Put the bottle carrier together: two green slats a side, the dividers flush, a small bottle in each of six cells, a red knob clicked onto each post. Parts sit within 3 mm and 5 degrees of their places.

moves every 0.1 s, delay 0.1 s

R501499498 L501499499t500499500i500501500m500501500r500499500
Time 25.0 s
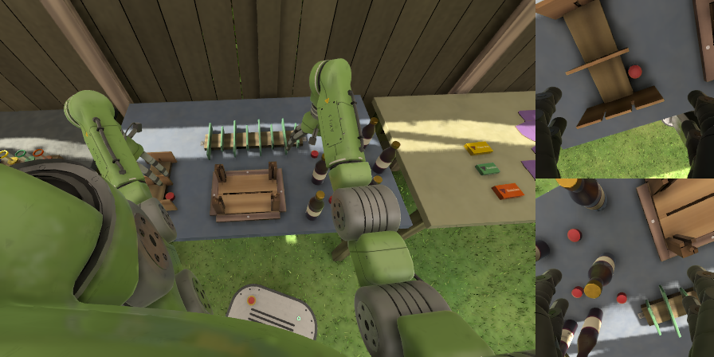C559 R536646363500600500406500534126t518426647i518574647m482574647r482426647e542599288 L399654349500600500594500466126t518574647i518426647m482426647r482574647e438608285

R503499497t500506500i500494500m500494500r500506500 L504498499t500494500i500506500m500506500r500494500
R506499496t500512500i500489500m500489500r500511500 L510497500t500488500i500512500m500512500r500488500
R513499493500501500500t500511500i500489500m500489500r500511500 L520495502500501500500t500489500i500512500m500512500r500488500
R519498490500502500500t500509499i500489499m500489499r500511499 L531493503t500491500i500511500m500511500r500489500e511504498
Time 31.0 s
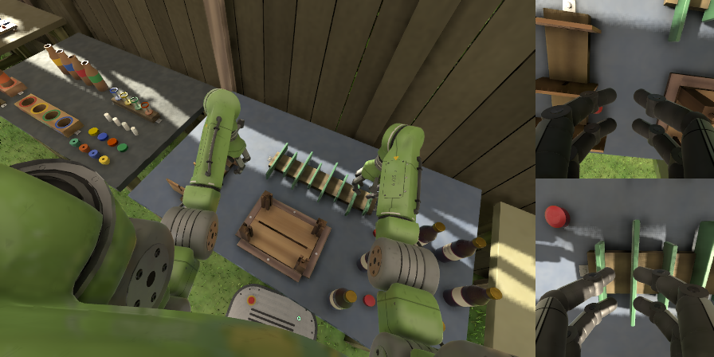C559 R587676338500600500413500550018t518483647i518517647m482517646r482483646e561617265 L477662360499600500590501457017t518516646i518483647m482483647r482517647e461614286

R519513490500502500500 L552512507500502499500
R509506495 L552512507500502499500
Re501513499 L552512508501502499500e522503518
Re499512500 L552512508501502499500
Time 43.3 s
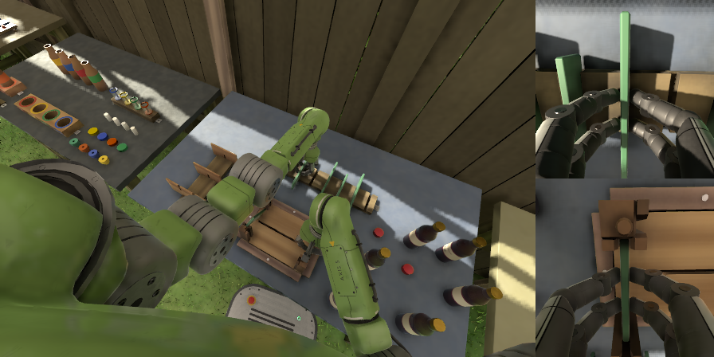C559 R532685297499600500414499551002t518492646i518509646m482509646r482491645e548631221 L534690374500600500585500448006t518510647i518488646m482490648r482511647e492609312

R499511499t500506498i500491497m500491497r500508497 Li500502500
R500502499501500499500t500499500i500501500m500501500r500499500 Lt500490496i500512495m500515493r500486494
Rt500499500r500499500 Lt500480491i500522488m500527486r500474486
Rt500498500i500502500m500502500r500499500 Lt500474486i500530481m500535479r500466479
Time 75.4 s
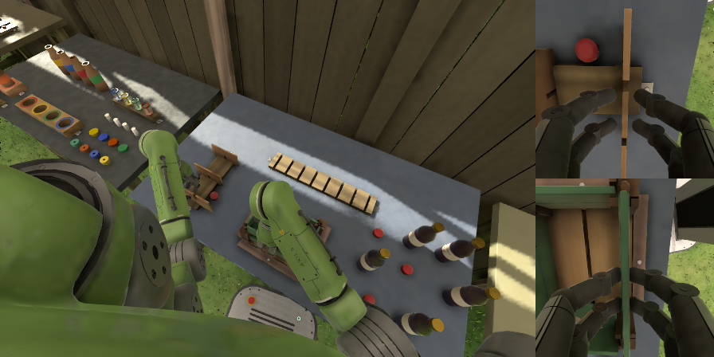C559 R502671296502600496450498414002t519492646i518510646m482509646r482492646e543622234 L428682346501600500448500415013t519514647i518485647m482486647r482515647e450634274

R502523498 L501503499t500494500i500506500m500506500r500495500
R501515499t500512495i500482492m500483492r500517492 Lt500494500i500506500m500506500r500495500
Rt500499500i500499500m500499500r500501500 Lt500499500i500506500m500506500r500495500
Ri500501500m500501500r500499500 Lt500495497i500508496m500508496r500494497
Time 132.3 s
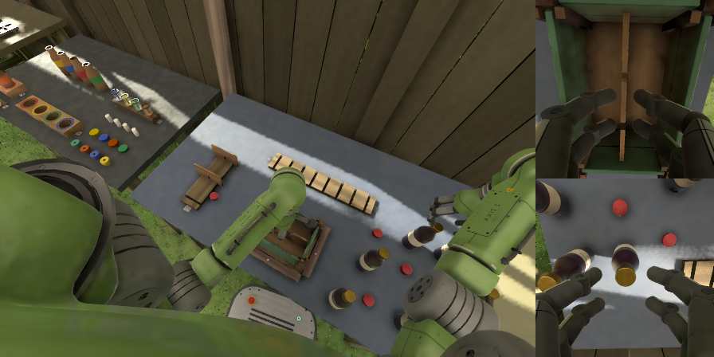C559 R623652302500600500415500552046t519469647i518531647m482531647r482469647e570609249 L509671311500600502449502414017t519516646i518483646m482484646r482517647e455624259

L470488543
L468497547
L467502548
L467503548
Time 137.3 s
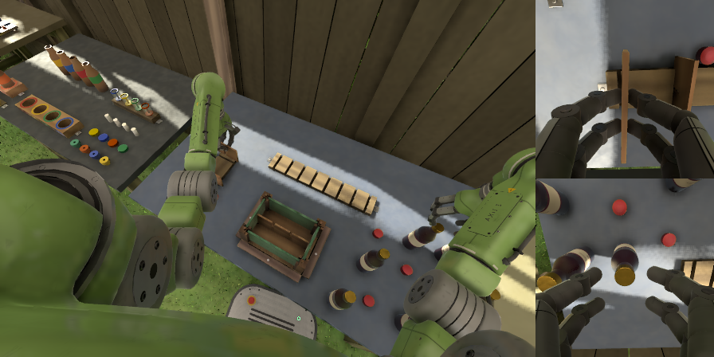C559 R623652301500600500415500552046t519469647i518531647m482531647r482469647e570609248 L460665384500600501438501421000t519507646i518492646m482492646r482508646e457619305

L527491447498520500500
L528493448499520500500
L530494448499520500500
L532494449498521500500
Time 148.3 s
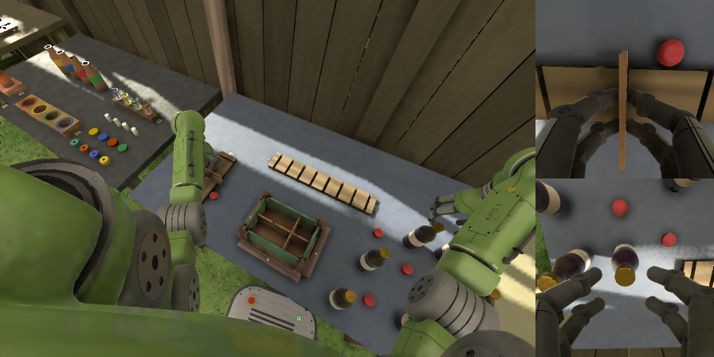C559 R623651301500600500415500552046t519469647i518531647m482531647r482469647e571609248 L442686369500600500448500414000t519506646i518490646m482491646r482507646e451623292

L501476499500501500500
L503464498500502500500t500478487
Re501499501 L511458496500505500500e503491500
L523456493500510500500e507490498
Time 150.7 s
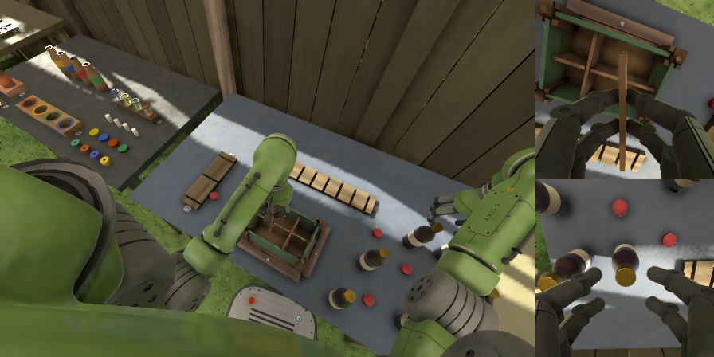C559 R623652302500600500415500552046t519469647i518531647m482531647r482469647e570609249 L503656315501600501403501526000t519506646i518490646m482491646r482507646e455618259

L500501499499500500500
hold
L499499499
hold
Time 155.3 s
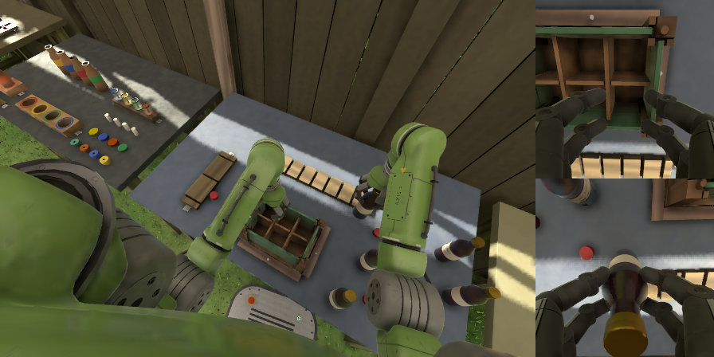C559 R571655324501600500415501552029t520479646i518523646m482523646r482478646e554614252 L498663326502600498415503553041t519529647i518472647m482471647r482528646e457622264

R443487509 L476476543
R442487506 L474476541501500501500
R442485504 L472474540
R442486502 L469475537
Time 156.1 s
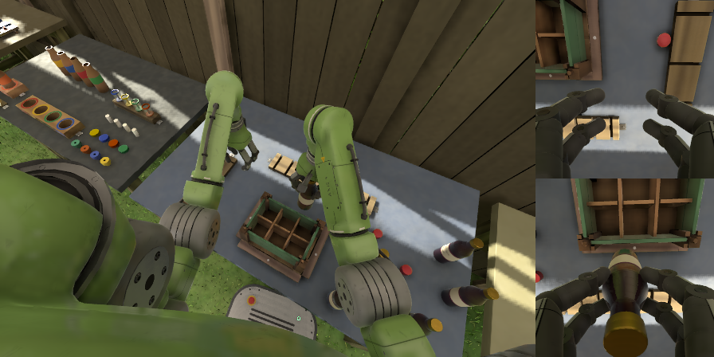C559 R524646328501600500415501552029t520479646i518523646m482523646r482478646e540610257 L473644358502600498415502553042t519529647i518471647m482471647r482529646e460608287

R444487492 L458474523
R448488491 L457475521502500501500
R462496493 L455475518
R478503495 L454476515
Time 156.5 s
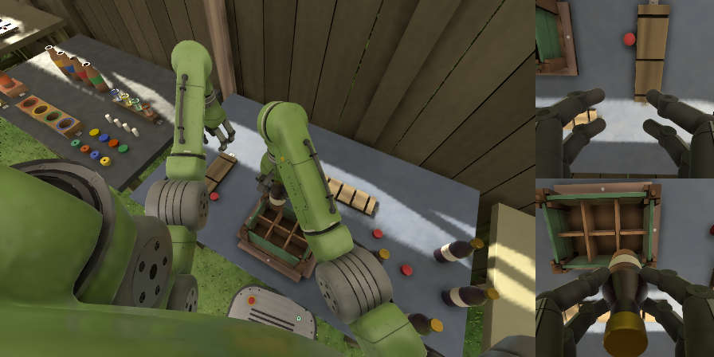C559 R503643325501600500415501552029t520479646i518523646m482523646r482478646e532608259 L456634368501600500415501553042t519529647i518471647m482471647r482529646e455599296

R492504497 L455476513
Ri501467485m501467485r501532485 L458477512
Ri501467485m501467485r501532485 L468482508
Ri501467485m501467485r501532485 L480489504
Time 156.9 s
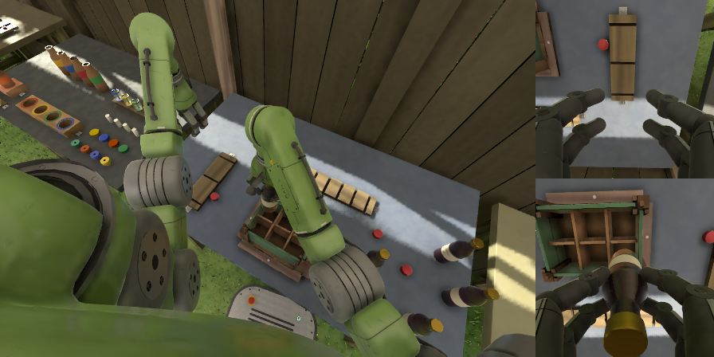C559 R501644325501600500415500552029t520479646i518523646m482523646r482478646e531609259 L439626373501600500415501553042t519529647i518471647m482471647r482529646e448591302

Ri501467485m501467485r501532485 L491494501
Rt498522491i501467485m501467485r501532485
Ri501467485m501467485r501532485
Ri501467485m501467485r501532485 L501499498
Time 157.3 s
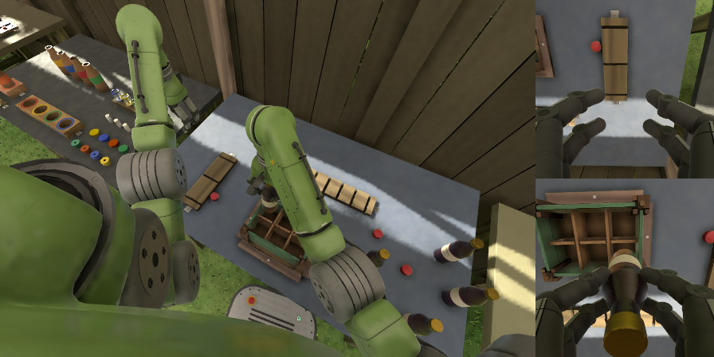C559 R501644325501600500415500552029t520479646i518523646m482523646r482478646e531609259 L436625374501600500415501553042t519529647i518471647m482471647r482529646e447590303

Ri501467485m501467485r501532485
Ri502467485m502467485r502532485
R501499498i502467485m502467485r502532485 L502499499
R502498498i502467485m502467485r502532485 L503498498
R502498498i502467485m502467485r502532485
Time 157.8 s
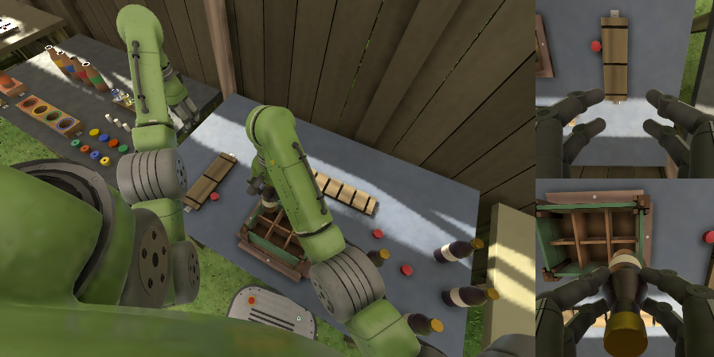C559 R501644325501600500415500552029t520479646i518523646m482523646r482478646e532609259 L436624374501600500415501553042t519529647i518471647m482471647r482529646e448590303

Ri502467485m502467485r502532485
Ri502467485m502467485r502532485
Ri502467485m502467485r502532485
R501501498i502467485m502467485r502532485 L500499499
R501507498i502467485m502467485r502532485
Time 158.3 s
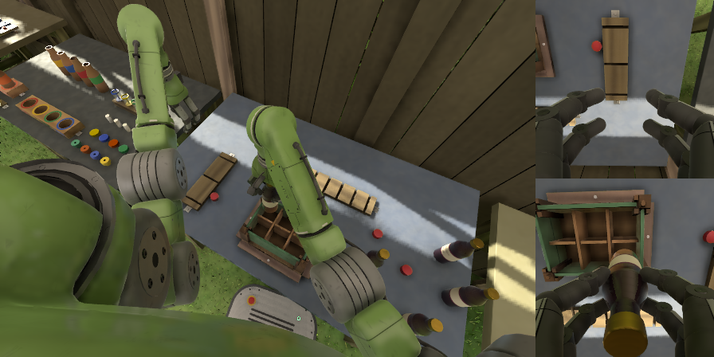C559 R501644325501600500415500552029t520479646i518523646m482523646r482478646e532610259 L436624374501600500415501553042t519529647i518471647m482471647r482529646e448590303

R501516499i502467485m502467484r502532485e501510498
R502524499i502467485m502467484r502532485e502512496
R502533499i502467485m502467484r502532485
R501538498i502467485m502467485r502532485
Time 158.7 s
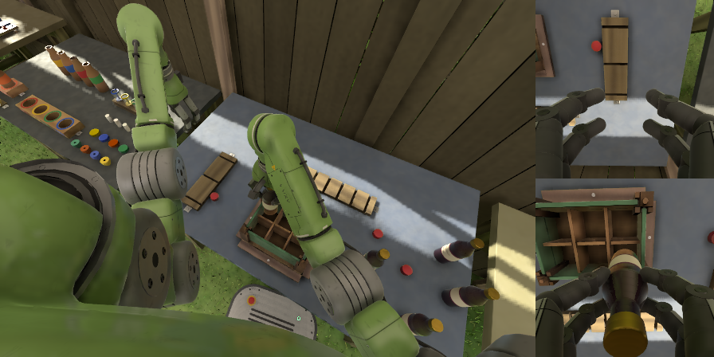C559 R502652325501600500415500552029t520479646i518523646m482523646r482478646e532615258 L436624374501600500415501553042t519529647i518471647m482471647r482529646e448589303

R500537498i502467485m502467485r502532485
R500533498i502467485m502467485r502532485e503516494
R500525499i502467485m502467484r502532485
R501516498i502467485m502467484r502532485
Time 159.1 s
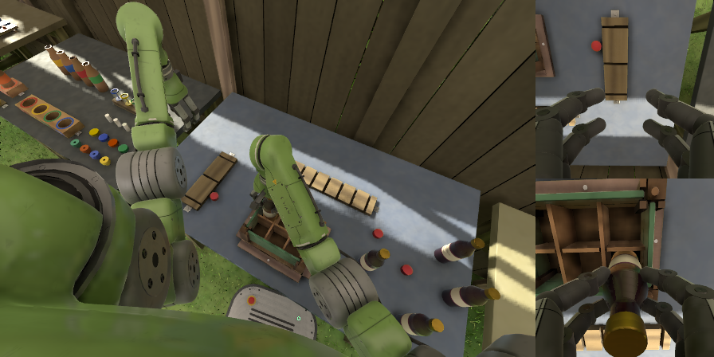C559 R501667325501600500415501552029t520479646i518523646m482523646r482478646e533622256 L436624374501600500415501553042t519529647i518471647m482471647r482529646e448589303

R501508499t499511496i501482494m501482494r501517494
R501504498t500501500i500499500m500499500r500501500
Rt500499500i500501500m500501500r500499500
Rt500499500i500502500m500502500r500499500
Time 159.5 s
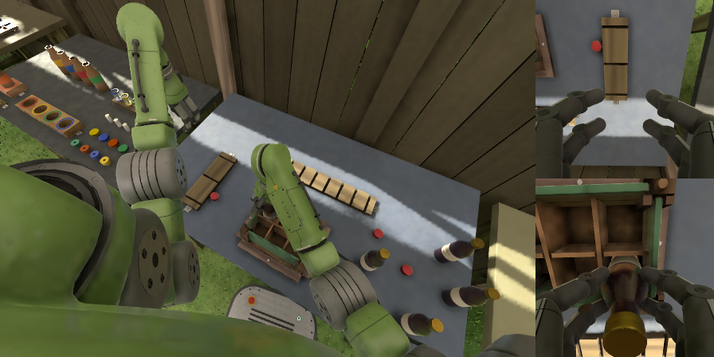C559 R501671325500600500415500552031t520477646i518524646m482524646r482476646e533624256 L436624374501600500415501553042t519529647i518471647m482471647r482529646e448589303

Rt500498500i500502500m500502500r500499500
Rt500498500i500502500m500502500r500498500
Rt499495500i500504500m500504500r500496500
Rt498495500i500504500m500504500r500495500
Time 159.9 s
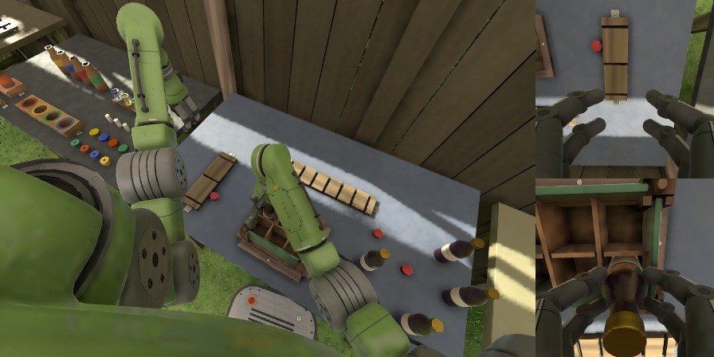C559 R501671325500600500415500552037t520474647i518527647m482527646r482473647e533624256 L436624374501600500415501553042t519529647i518471647m482471647r482529646e448589303

R501499499i500502500r500497500
Rt499499500m500501500
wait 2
R500492499
R500482499t500499500i500501500m500501500r500499500
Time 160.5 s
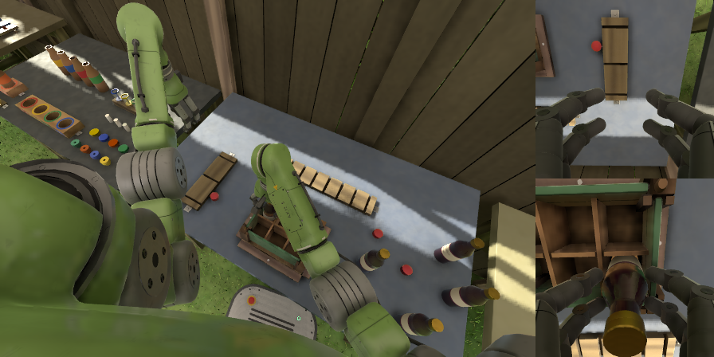C559 R502671325501600500415500552043t518470647i518530647m482530646r482470647e533623256 L436624374501600500415501553042t519529647i518471647m482471647r482529646e448589303

R501468498
R501458498
R501449499t500499500i500501500
R504448499
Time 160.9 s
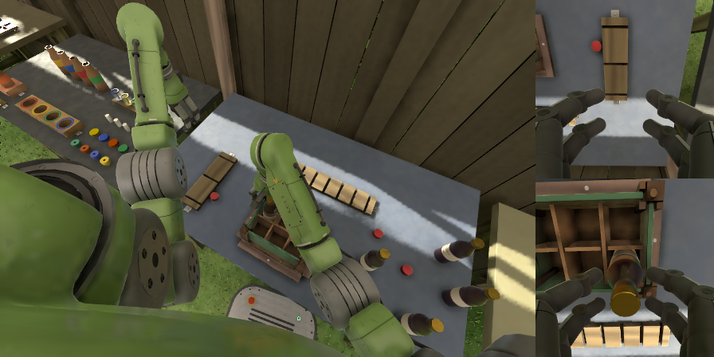C559 R501657325500600501415500552045t518470647i518530647m482530646r482470647e533615258 L436624374501600500415501553042t519529647i518471647m482471647r482529646e448589303

R519459499
R536474500
R549489499
R555498497e521495488
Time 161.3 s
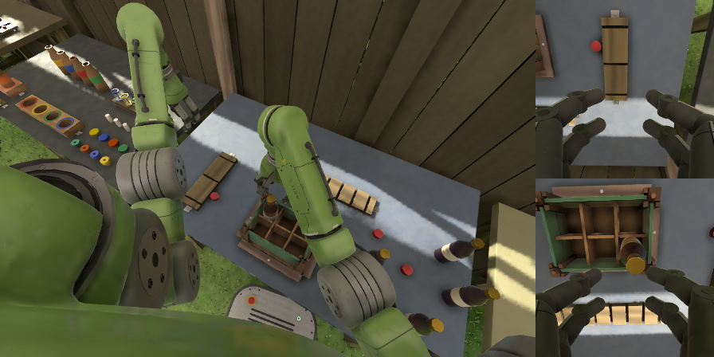C559 R511642325500600501415500552046t518469647i518531647m482531646r482470647e538606256 L436624374501600500415501553042t519529647i518471647m482471647r482529646e448589303

R556504495
R556504493
R555504492e516506488
R555504491e515506488
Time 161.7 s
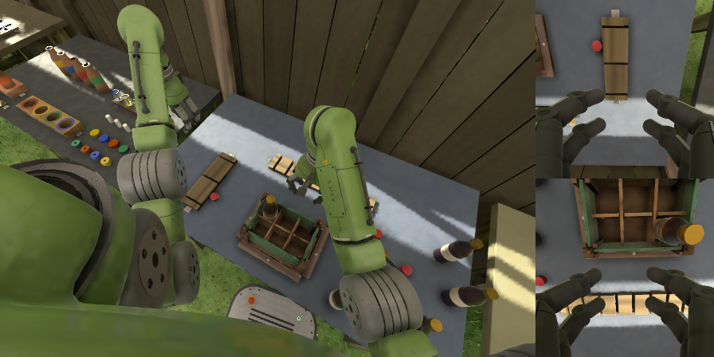C559 R534644323500600501415499552046t518469647i518531647m482531646r482469647e545608250 L436625374501600500415501553042t519529647i518471647m482471647r482529646e447590303

R555505490e514506489
R556504488
R556504487
R555504486
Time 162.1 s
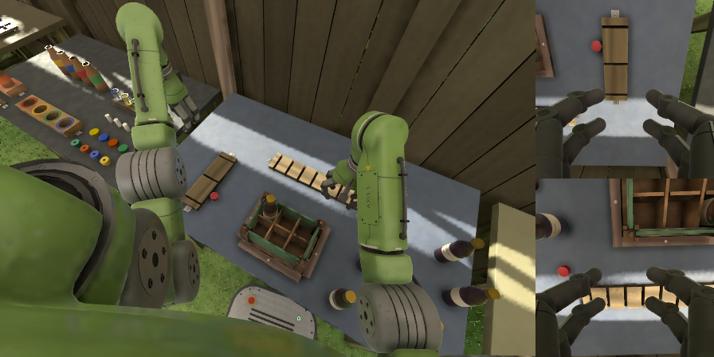C559 R556645318500600501415499552046t518469647i518531647m482531646r482469647e550608245 L436624374501600500415501553042t519529647i518471647m482471647r482529646e447589303

R555504485
R555504485
R554504484
R554504484
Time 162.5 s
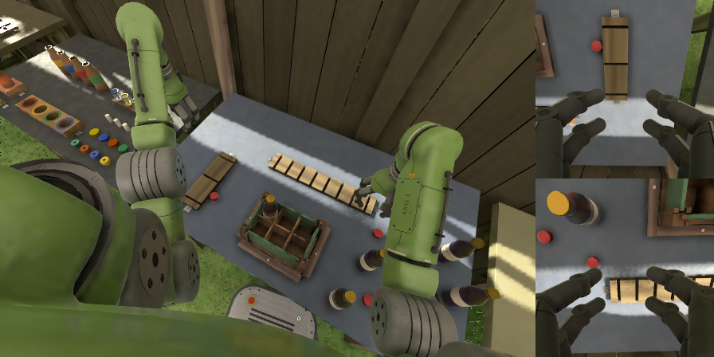C559 R578647312500600501415499552046t518469647i518531647m482531646r482469647e555609243 L436624375501600500415501553042t519529647i518471647m482471647r482529646e447589303

R554504483
R554504483
R553504482
R553504482
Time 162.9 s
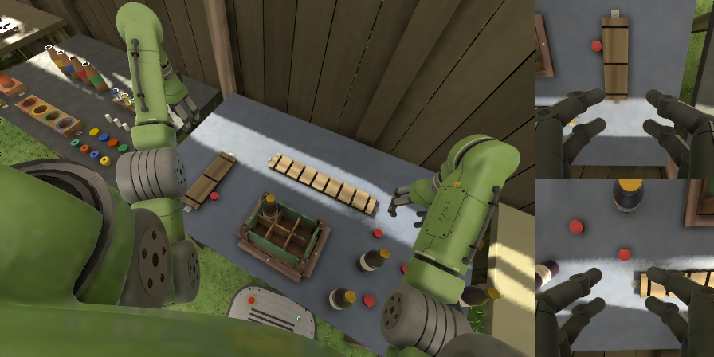C559 R600648305500600500415499552046t518469647i518531647m482531646r482469647e561608244 L436624375501600500415501553042t519529647i518471647m482471647r482529646e447589303

R553504482
R553503483
R553503483
R553503482
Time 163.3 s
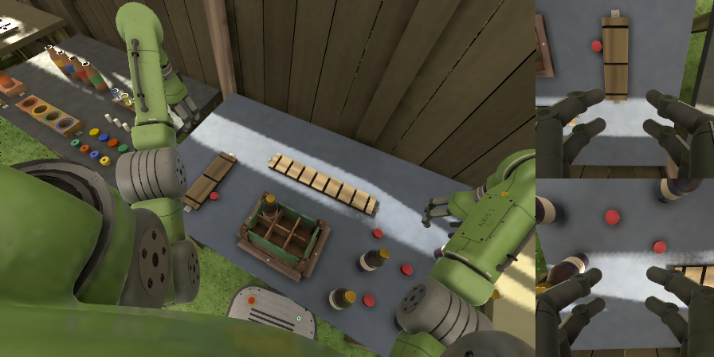C559 R619650299499600500415499552046t518469647i518531647m482531646r482469647e567608245 L436624375501600500415501553042t519529647i518471647m482471647r482529646e447589303

R552504483
R548503484
R537502488
R524501492
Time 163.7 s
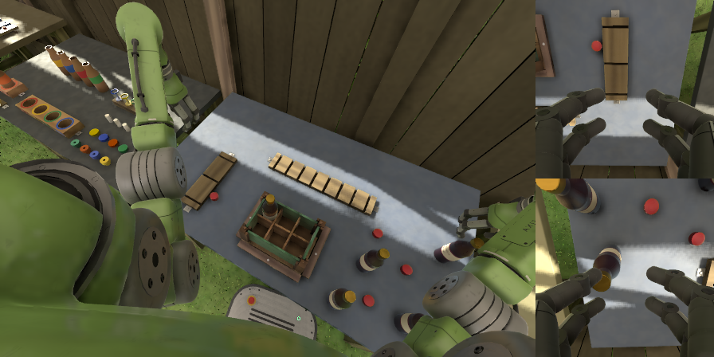C559 R642652291499600500415499552046t518469647i518531647m482531646r482469647e581606248 L436624374501600500415500553042t519529647i518471647m482471647r482529646e447589303

R511500496
hold
hold
hold
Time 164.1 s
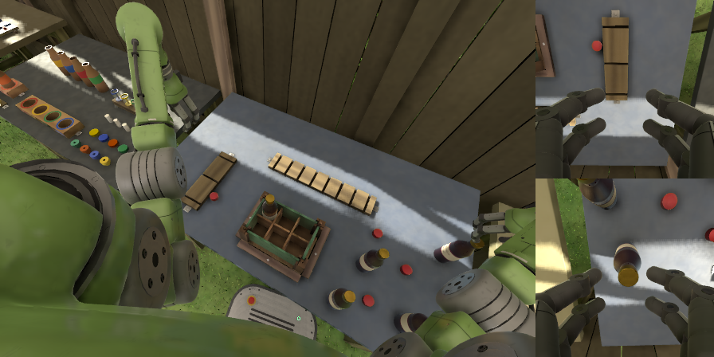C559 R647652289500600500415500552046t518469647i518531647m482531646r482469647e583606248 L436624374501600500415500553042t519529647i518471647m482471647r482529646e447589303

hold
hold
hold
R499500500
hold
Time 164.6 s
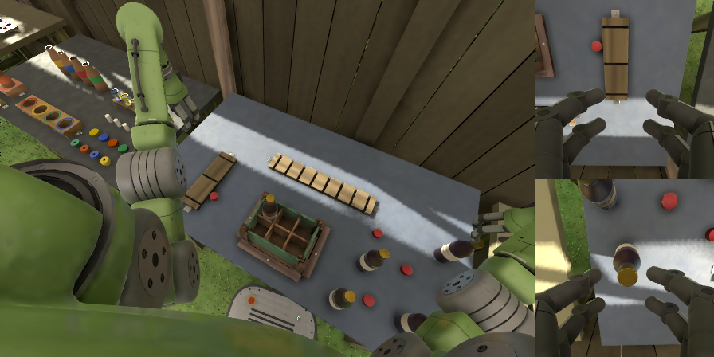C559 R647652289500600500415500552046t518469647i518531647m482531646r482469647e583606248 L436624374501600500415500553042t519529647i518471647m482471647r482529646e447589303

hold
hold
R499505499
R498512499
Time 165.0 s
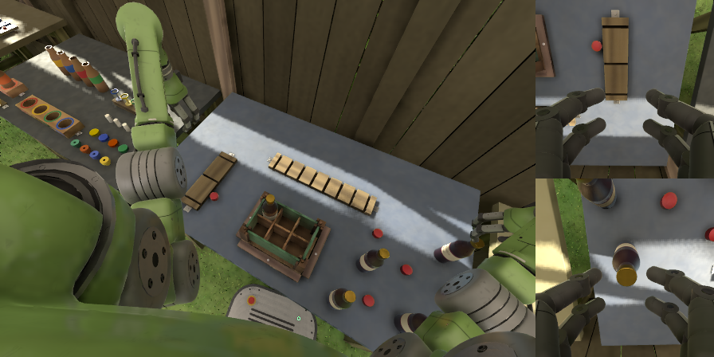C559 R647653289501600500415500552046t518469647i518531647m482531646r482469647e583607248 L436624374501600500415500553042t519529647i518471647m482471647r482529646e447589303

R497523499
R498531499
R498535499
R499533499500499500500
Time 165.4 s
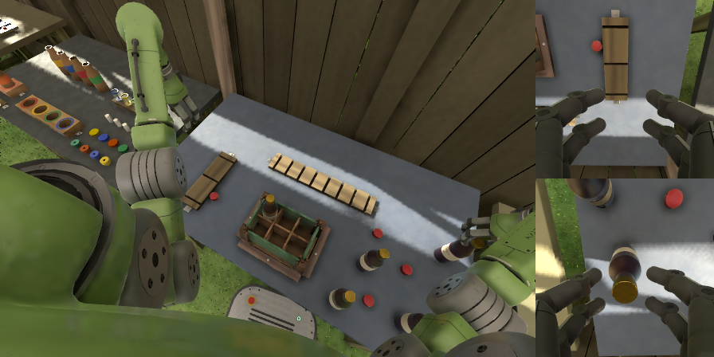C559 R646665290500600500415500552046t518469647i518531647m482531646r482469647e582613247 L436624374501600500415500553042t519529647i518471647m482471647r482529646e447589303

R499528499
R499522499500500500500t500503500i500497500m500497500r500503500
R499517499t500505500i500495500m500495500r500505500
R500512499t500505500r500505500
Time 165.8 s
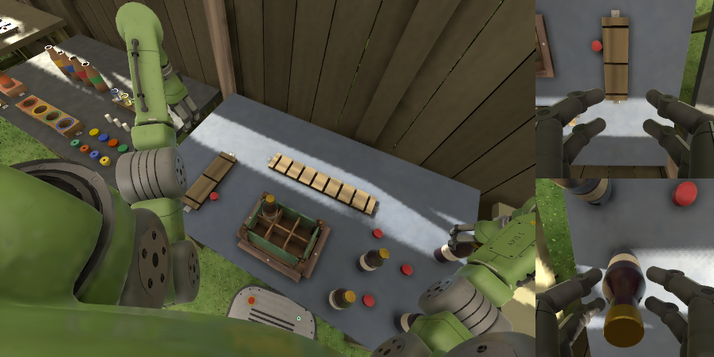C559 R645675290500600500414500551041t518471647i518529647m482529646r482471647e581618247 L436624374501600500415500553042t519529647i518471647m482471647r482529646e447589303

R500506499t500505500i500495500m500495500r500505500
Rt501500500i500495500m500495500r500505500
Rt500499500i500500501m500499500r500505500
R499500499t500509497i500488496m500488496r500512496
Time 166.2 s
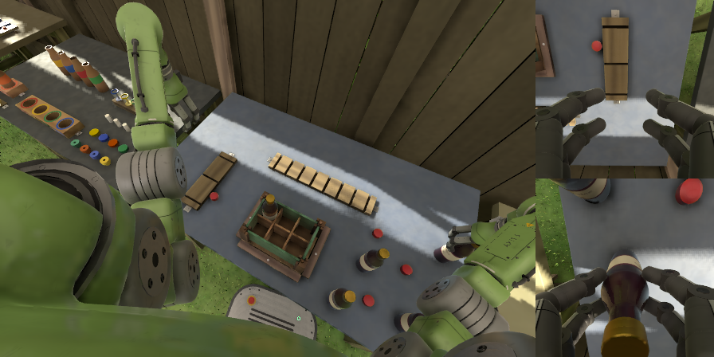C559 R646676290500600500414500552037t519473647i518526647m482525647r482475647e581618247 L436624374501600500415500553042t519529647i518471647m482471647r482529646e447589303

Rt500517495i500478492m500478492r500522492
Rt500518494i500475490m500476491r500525490
R499498499
R499491499
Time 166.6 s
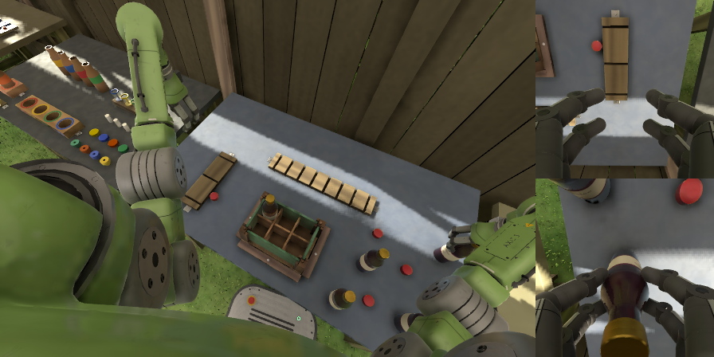C559 R645676290500600500414500552032t519477646i518524646m482523646r482477646e581618247 L436624374501600500415500553042t519529647i518471647m482471647r482529646e447589303

R499483499
R493472503t499518493i500473489m500475490r500526489
R483465507t499520492i500470487m500471488r500530487
R468467515501500499500t499522491i500467485m500468486r500533485
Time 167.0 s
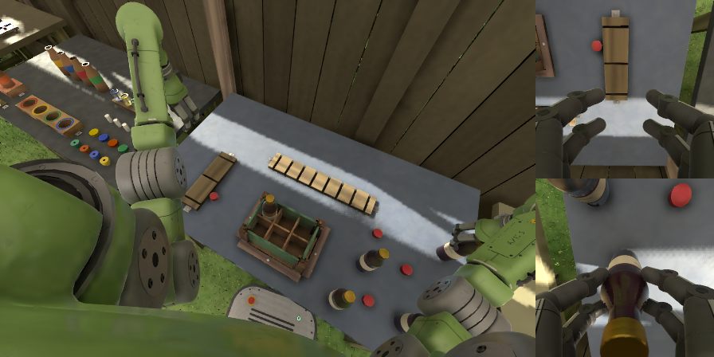C559 R642667291500600500414500552031t519477646i518524646m482523646r482477646e579615247 L436623374500600500415500553042t519529647i518471647m482471647r482529646e446589303

R456475521502500499500r500532485
R449480523m500469486
R448480524502500500500t499522491
R449480524
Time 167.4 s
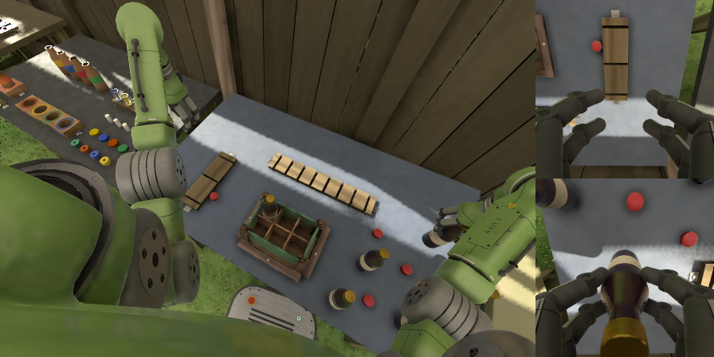C559 R624658300502600502414500552031t519477646i518524646m482522646r482477646e570615246 L436624374501600500415500553042t519529647i518471647m482471647r482529646e447589303

R449481523502500500500
R449481523e482494502
R449481523502500501500e484493503
R448481520e485493503
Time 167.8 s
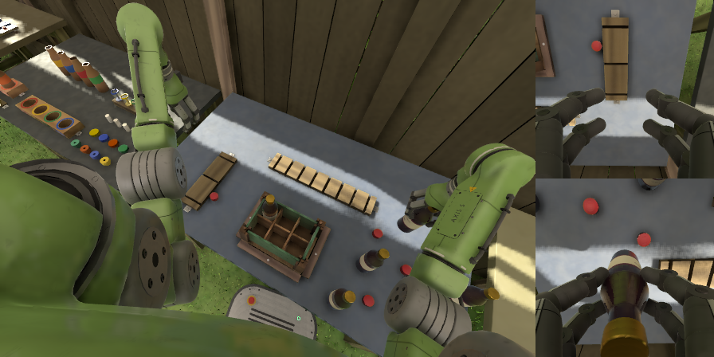C559 R604652311502600504414500552031t519477646i518524646m482522646r482477646e562614247 L436624374501600500415500553042t519529647i518471647m482471647r482529646e447590303

R446483516502500501500e484496501
R444486511502500501500e483497495 Le500501501
R443487506503499501500
R443489498
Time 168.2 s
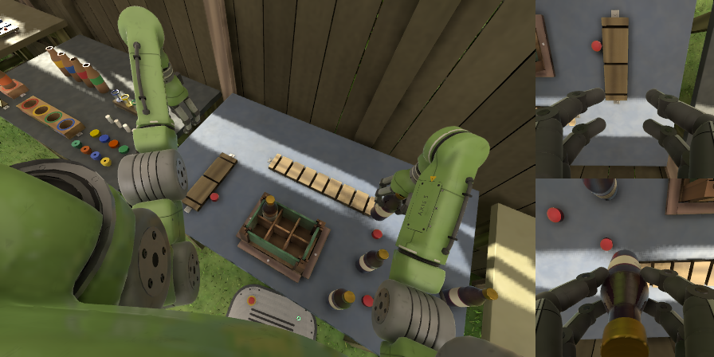C559 R581647317502600507414498551031t519477646i518524646m482522646r482477646e555614245 L436625374501600500415500553042t519529647i518471647m482471647r482529646e447591303

R443491492502500502500
R443494487502500503500
R444496484502500503500
R445497482502500503500
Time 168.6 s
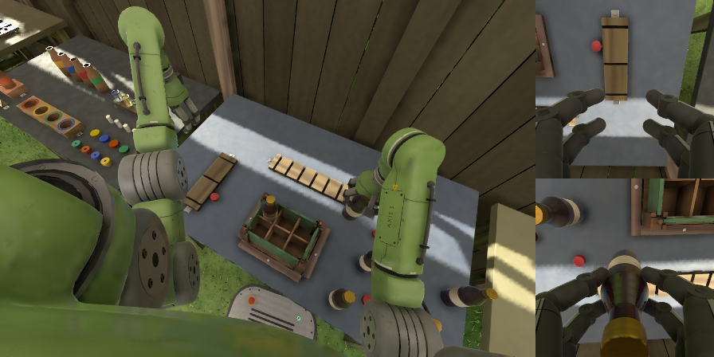C559 R561645314501600510414496551031t519477646i518524646m482522646r482477646e550615240 L436625374501600500415501553042t519529647i518471647m482471647r482529646e447591303

R444497482502500503500
R444498483
R443498485501500502500
R443499489499500502500
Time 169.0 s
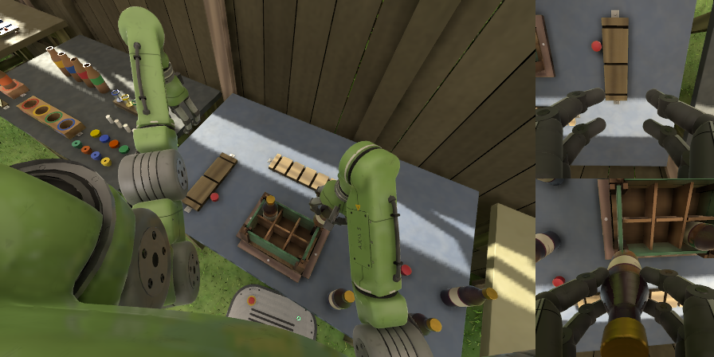C559 R535644307499599512415492551031t519477646i518524646m482522646r482477646e547618232 L436625375501600500415500553042t519529647i518471647m482471647r482529646e447591303

R442498494498499501500
R442499499496499500500
R442499504496500500500
R443499507495500500500
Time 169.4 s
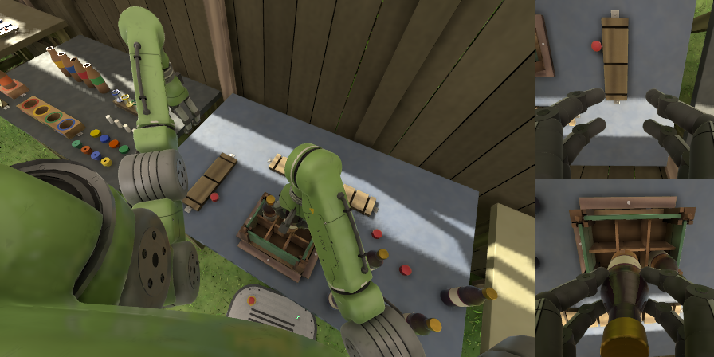C559 R511645307499600508414495551031t519477646i518524646m482522646r482477646e541615239 L436625375501600500415500553042t519529647i518471647m482471647r482529646e447591303

R447499509494500499500
R459499507495500499500
R473498505497500500500
R487498502
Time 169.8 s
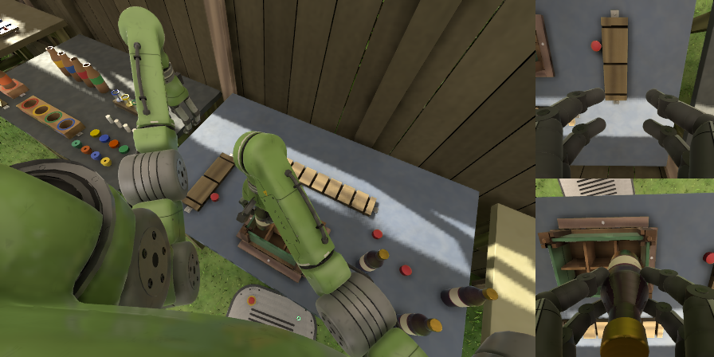C559 R494645310501600500414501552031t519477646i518524646m482522646r482477646e532610249 L436626374501600500415501553042t519529647i518471647m482471647r482529646e448591303

hold
hold
hold
hold
